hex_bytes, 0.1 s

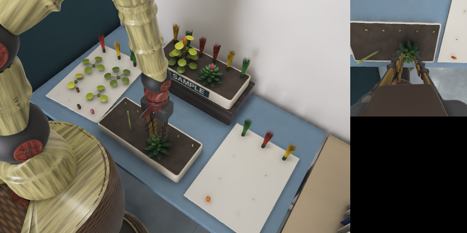R -30 890 557, 0 100 -1, 85 -1 -53, 34. Base. Camera 1053, 3 82 58, 100 -3 0

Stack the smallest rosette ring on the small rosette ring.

8007FE82B800800800C92800800800
